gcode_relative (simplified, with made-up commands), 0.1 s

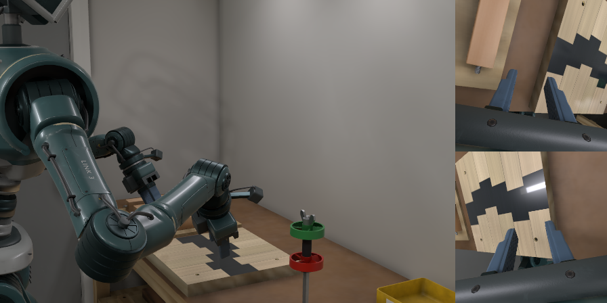R 385 -210 108, 32 47 -82, 5 -87 -49, 39. L 382 140 86, 35 -38 -86, 7 -90 42, 39. Base. Camera -154 -1319 549, 44 88 -20, 89 -45 0

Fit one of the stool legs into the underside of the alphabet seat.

T1 G91 G1 X3.2 Y10.6 Z14.2 A0.3 B-1.6 C3.4 S58.0
T2 G91 G1 X2.7 Y22.3 Z4.0 A2.0 B-1.0 C0.0 S58.0
